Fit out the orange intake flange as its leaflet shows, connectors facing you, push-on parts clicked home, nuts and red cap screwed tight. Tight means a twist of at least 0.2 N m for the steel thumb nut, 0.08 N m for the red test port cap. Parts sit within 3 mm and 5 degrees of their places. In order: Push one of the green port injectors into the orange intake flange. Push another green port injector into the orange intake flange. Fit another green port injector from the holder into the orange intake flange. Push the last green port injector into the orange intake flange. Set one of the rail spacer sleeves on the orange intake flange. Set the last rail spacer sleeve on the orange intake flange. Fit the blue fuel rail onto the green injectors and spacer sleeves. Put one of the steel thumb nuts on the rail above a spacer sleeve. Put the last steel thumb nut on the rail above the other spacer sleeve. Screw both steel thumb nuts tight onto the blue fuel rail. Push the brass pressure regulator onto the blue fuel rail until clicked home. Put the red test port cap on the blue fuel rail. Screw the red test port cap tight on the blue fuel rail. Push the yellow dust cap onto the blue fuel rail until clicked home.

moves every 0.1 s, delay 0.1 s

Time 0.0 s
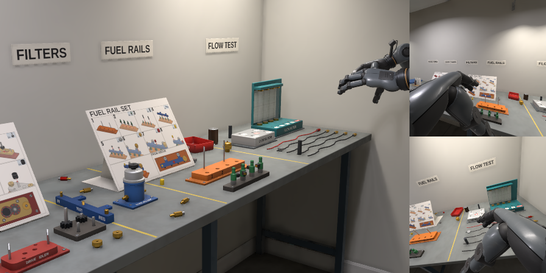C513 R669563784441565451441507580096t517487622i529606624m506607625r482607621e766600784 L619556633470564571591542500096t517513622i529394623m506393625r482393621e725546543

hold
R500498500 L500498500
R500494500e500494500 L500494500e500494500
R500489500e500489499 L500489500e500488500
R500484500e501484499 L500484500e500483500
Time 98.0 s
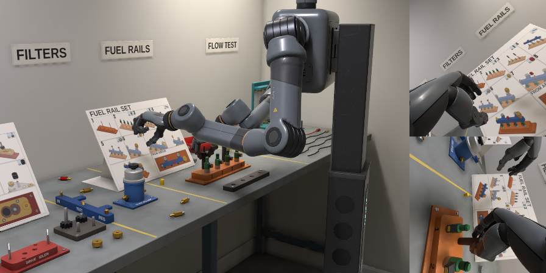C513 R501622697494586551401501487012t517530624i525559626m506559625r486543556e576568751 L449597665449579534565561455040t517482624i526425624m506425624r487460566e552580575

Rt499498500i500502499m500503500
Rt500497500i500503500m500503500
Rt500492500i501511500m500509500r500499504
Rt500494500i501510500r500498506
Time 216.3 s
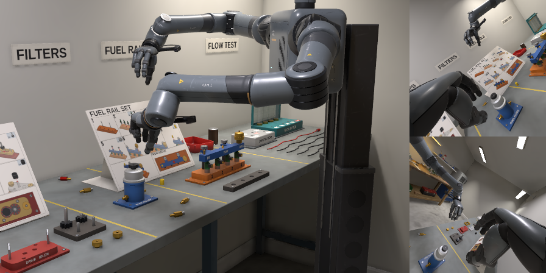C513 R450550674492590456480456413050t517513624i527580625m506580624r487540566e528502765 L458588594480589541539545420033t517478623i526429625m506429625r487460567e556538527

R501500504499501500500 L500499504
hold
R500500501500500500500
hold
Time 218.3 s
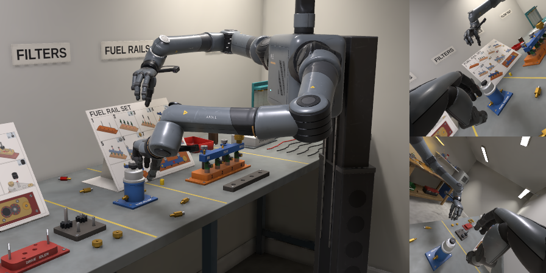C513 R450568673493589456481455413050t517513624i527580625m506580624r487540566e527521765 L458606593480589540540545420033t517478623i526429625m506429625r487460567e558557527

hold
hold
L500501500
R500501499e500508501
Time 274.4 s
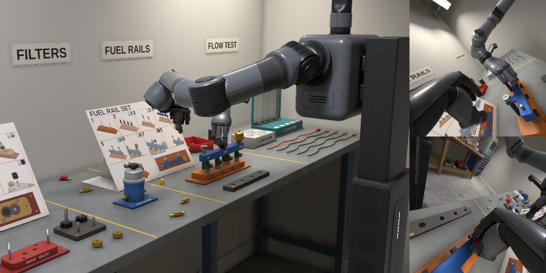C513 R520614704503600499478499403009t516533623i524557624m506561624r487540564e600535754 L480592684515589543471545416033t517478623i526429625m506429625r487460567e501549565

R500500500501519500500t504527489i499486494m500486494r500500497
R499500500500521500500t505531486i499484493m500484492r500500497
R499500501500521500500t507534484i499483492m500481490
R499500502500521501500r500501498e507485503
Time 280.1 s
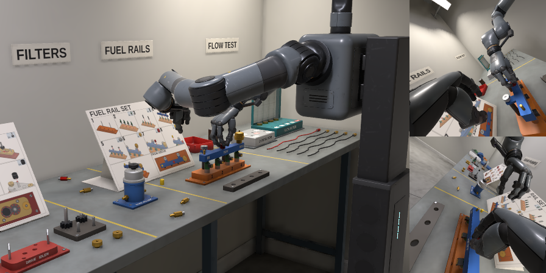C513 R520614703502600499416501446005t522537621i524553622m506565625r486543557e612532758 L480592684515589543471545416033t517478623i526429625m506429625r487460567e501549565

R498500505t499495500i501505500m500503499r500500501
R498501505501490500500t496490502i501512502m500505500r500499505
R498502505501477500500t495489502i501515503r500497506
R497502503500470500500t495495502i501513503m500499500r500498508e483495495
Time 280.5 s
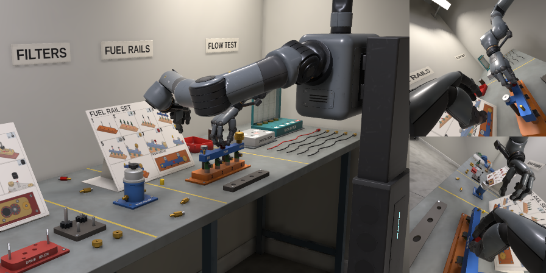C513 R520614704502600500422502437017t520531622i525560623m506568625r487542559e611531758 L481591684515589543471545416033t517478623i526429625m506429625r487460567e501549565

R498502501500464499500t498504501i500505501m500494500r500499506e486522494
R500500499500457499500
R502498499499462499500t500507500m500494500
R501498498499480500500t500506500m500494500
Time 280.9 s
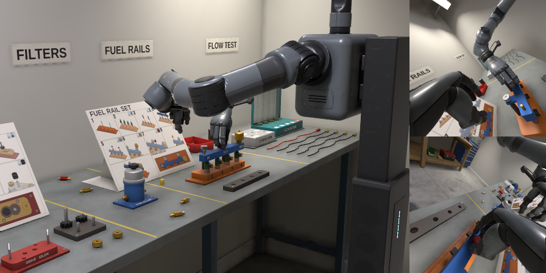C513 R519614705502600500468500405018t517531624i525569625m506564625r487540566e604536755 L480592685515589543471545416033t517478623i526429625m506429625r487460567e501549565

Rt500502499m500499499
Rt501515495i499493499m500494497r500500499
Rt503529487i499486496m500488493r500500497
Rt505538481i499482494m500483491
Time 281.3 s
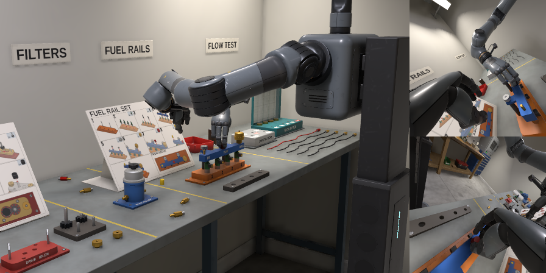C513 R520614705502600499478500403014t517533624i525565624m506562625r487540566e601538754 L480592685515589543471545416033t517478623i526429625m506429625r487460567e501549565

Rm500482491r500500497
Rm500481491r500500497
hold
Rr500500497
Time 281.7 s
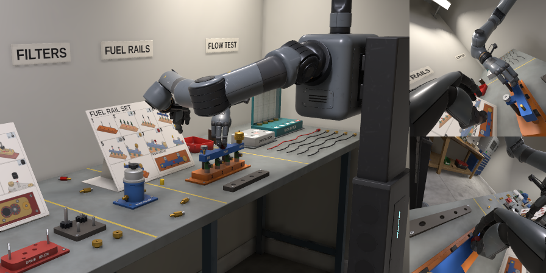C513 R520614705502600499478500403010t517535623i525561623m506562624r487540562e601538754 L480592685515589543471545416033t517478623i526429625m506429625r487460567e501549565

R500499498500504500500
R500499498500512499500r500500497
R500499498500518500500
R500499498500520500500
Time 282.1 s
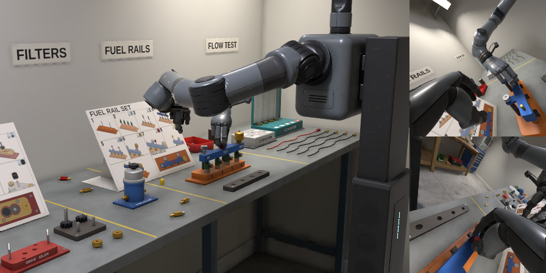C513 R520614705503600499467500406010t516535623i525561623m506562625r487540559e603537754 L480592685515589543471545416033t517478623i526429625m506429625r487460567e501549565

R500499498500521500500m500480490r500501499
R499499498500521500500
R499499498500521500500
R499499499500521500500t511535482i499491496r500501499
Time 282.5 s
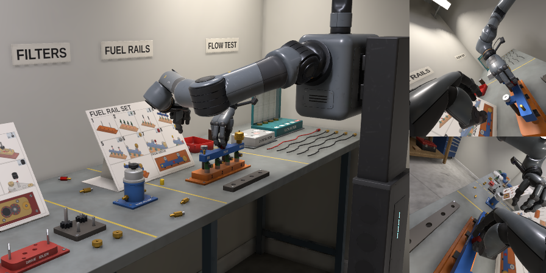C513 R520614705503600499440501420009t512536623i525559622m506563625r487541558e608534757 L481592684515589543471545416033t517478623i526429625m506429625r487460567e501549565

R498500500500521500500
R498500500501521500500i499493497m500478488r500501499
R498499500500518501500
hold
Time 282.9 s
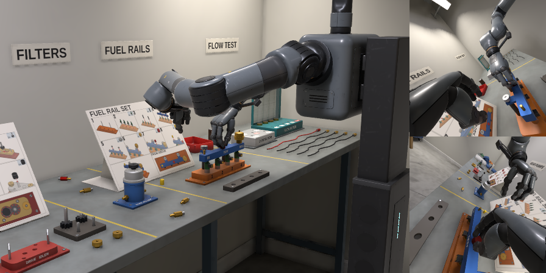C513 R520614704503600500419502442009t511536622i525559622m506564625r486542557e612533758 L481592684515589543471545416033t517478623i526429625m506429625r487460567e501549565

R498499500500503501500t514535482i499492497m500478489
hold
hold
R498498500t509521493i500495499m500487495
R498497501t501502500i500499500m500499500
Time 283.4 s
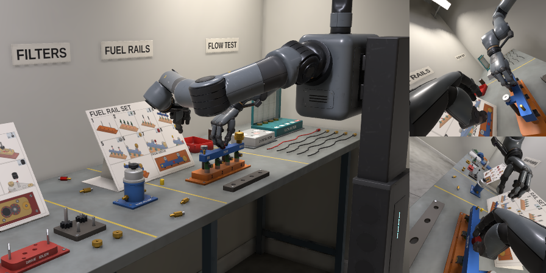C513 R520614704502600499416501446009t511536622i525559622m506563625r486543556e613535758 L481592684515589543471545416033t517478623i526429625m506429625r487460567e501549565

Rt500499500i500501500m500501500
Rt500499500i500502500
Rt501499499i500503500m500502499
Rt501499499m500503499
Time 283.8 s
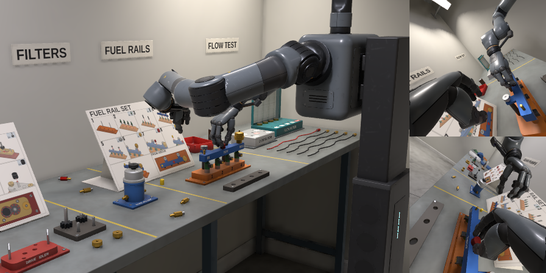C513 R520614704502600499416501446014t510532623i525561623m506565625r486543556e613535758 L480592684515589543471545416033t517478623i526429625m506429625r487460567e501549565

Rt503492500i501508501m500506500r500499503
R500500500500500499500t505490500i501512501m500503500r500499505
Rt505493501i501511501r500499505
R501499500500501500500t503498501i500504501r500499506 L499501499t500498500i500503500m500503500
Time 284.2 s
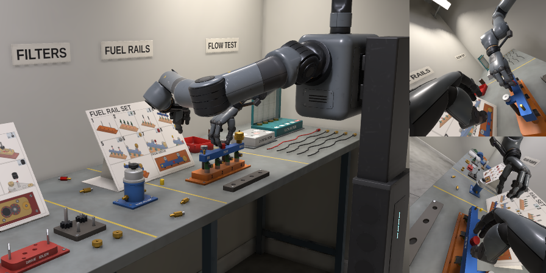C513 R519613705502600499416502446029t514525623i526571624m506569625r487541560e613535758 L480592684515589543471545416033t517478623i526429625m506429625r487460567e501549565

R502490501499503502500i500498501r500499505e506494502 L496507497497499501500t500496500i500502500m500502500
R502479504498507504500t501501500i500495500r500499504 L492514495494497502500t502481496i499509498m500509497r500500498
R504472509497511506500 L487521492490496503500t500498500i500502500m500501500r500501500
R506472514496513508500i500498500r500500501 L483527490487495503500t501489497i499507498m500507498r500500499
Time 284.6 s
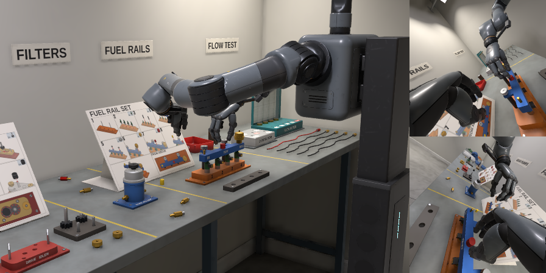C513 R520607706498600498412497453029t516524624i526570624m506569625r487540566e616533759 L477596683512592537473539412018t518468622i525434624m506434623r487460566e501549565

R507478519496514509500 L480530489486494504500t499508502i500497501m500497502r500500501
R507486523496515509500 L480532489486494504500
R508494526496515509500 L480535489485494503500
R509500528497515509500 L482538489486494503500
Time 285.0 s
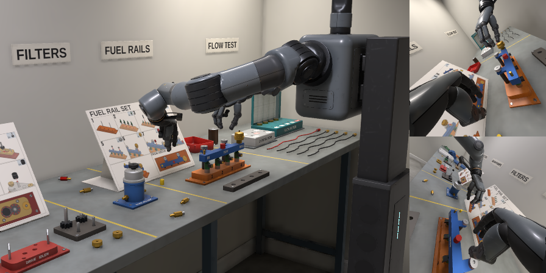C513 R522599715484599495405483474028t517524623i526569625m506569625r487540566e631534760 L469610677504598518479518404024t517473623i525433624m506433625r487460566e499548569

R509502529498515510500 L486538492488495503500t500501500e495506514
R509501529499515510500 L491536495491496502500
R510501529499516510500 L495528498494497501500
R509502528500516510500 L498519499
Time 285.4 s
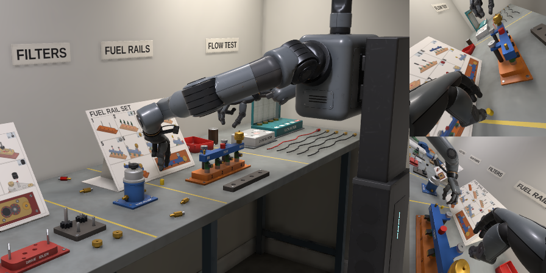C513 R526598727469595498405469497028t517524623i526569625m506569625r487540566e646542757 L463626674501600501485501401026t517474623i525432625m506432625r487460567e497551575

R509504527501515510500 L499510499499500501500
R508507526501515510500e523530483 L500505499499500501500
R507513524501516510500e520538478
R506521520502516510500e516548471
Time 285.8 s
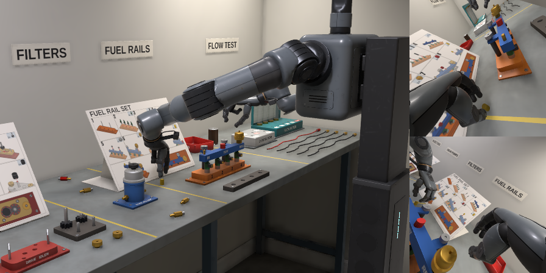C513 R529600739455589508413455518028t517524623i526569625m506569625r487540566e657553751 L462631673500600499486499401026t517474623i525432625m506432625r487460567e497554576

R505529515503515510500e513554463
R504534511503514509500
R503531507503511506500
R502524503502508504500 L500500500
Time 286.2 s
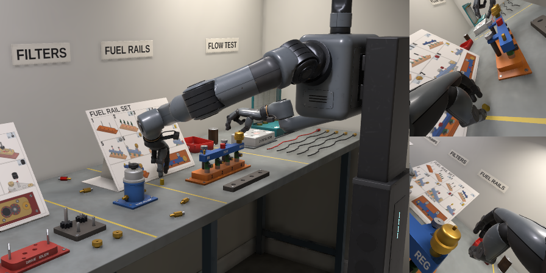C513 R531612746447582522425443534028t517524623i526569625m506569625r487540566e663575735 L462631673500600499486499401026t517474623i525432625m506432625r487460567e497553577

R501513501501504503500
hold
hold
hold
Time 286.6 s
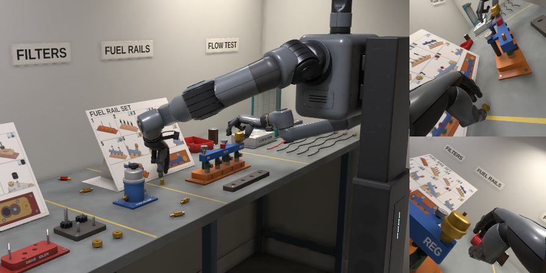C513 R532616746445580526429439536028t517524623i526569625m506569624r487540566e663583726 L462631673500600499486499401026t517474623i525432625m506432625r487460567e497553577

R500500500 L500508500
L500515501t500497500i500503500m500504500
L500517500t500495500i500505500m500506500
L500515500
R500500500 L500509500t500496500i500505500m500506499
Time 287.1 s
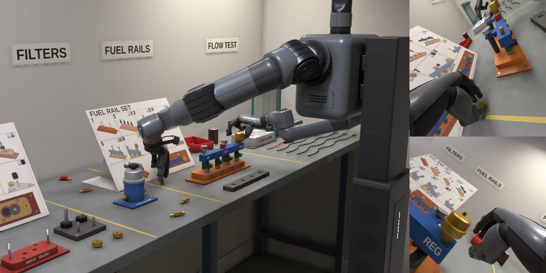C513 R531617746445580526429439536028t517524623i526569625m506569624r487540566e663583726 L462636674500600499486499401021t517472623i525434625m506435625r487460567e498556578

Lt500496500i500505500m500506500
Li500505500m500505500
Lt500496500i500505500m500505500
Lt500501500i499505500m500506500
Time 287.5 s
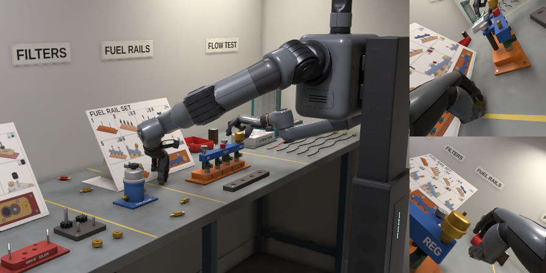C513 R531617746445580526429439536028t517524623i526569625m506569624r487540566e663583726 L462638674500600499486499401010t517468623i525440625m506442625r487460567e498557579

Lt500497499i500502499m500502499
Lt501490497i500504498m500503498r500500498
Lt502481494i500506497m500505496r500500497
L500498500t502481494i499508497m500507496
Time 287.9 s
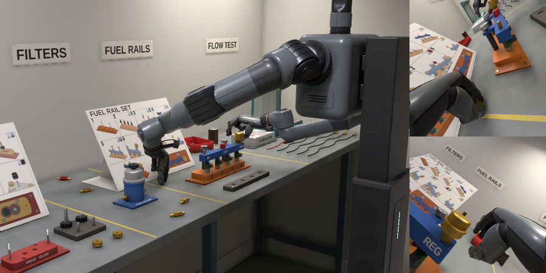C513 R531617746445580526429439536028t517524623i526569625m506569624r487540566e663583726 L462638674500600499486499401008t517468623i524443625m506445625r487460566e498557579

L501490500i499509497m500508496r500500497
L502479500i499510496r500500497
L504467501
L508459502r500500497
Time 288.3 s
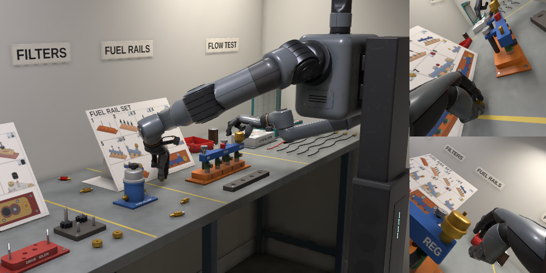C513 R531617746446580526429440536028t517524623i526569625m506569624r487540566e663583726 L463633674500600499486499401005t516465623i524442625m506445624r487460562e498555577

L517460504e498479488
L526468506e499481489
L533477508500500499500r500499498
L536483510
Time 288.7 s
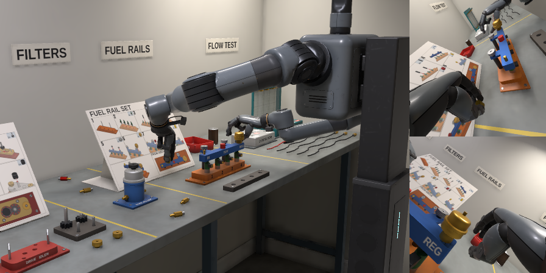C513 R531617746445580526429439536028t517524623i526569625m506569625r487540566e663584726 L471616676499600499486499401005t516465623i524442624m506445624r487460559e497546571

L538487510
L538488510r500499498
L537487509
L535488509
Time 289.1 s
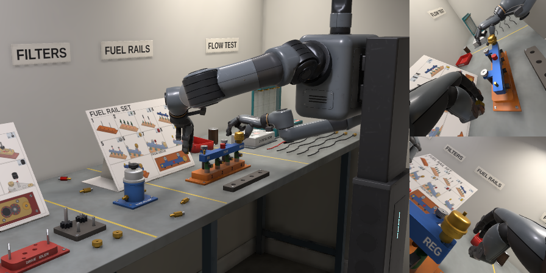C513 R531617746445580526429439536028t517524623i526569625m506569624r487540566e663584726 L486611679500600499486499401005t516465623i524442624m506445624r487458558e497545570

L528491507
L519494505
L510497502
L505498501
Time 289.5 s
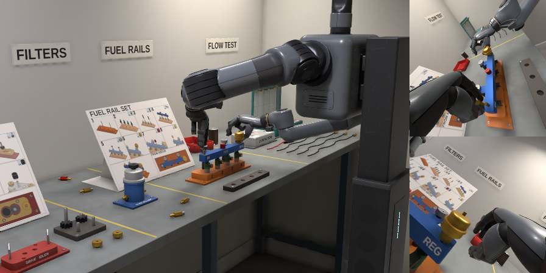C513 R532617746445580526429439536028t517524623i526569625m506569624r487540566e663583726 L498606682500600499486499401005t516465623i524442624m506445624r487458556e498546570

hold
hold
hold
L501505501
L503509501
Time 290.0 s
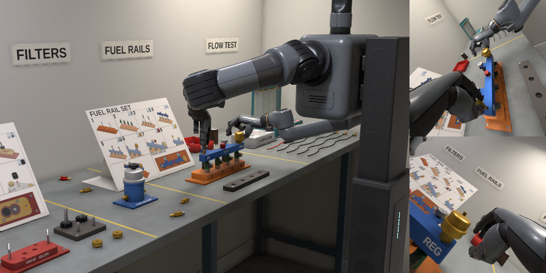C513 R531617746445580526429439536028t517524623i526569625m506569625r487540566e663583726 L500606682500600499486499401005t516465623i524442624m506445624r487458556e498546570

L502510500
L501509500
L500509500
L501511499
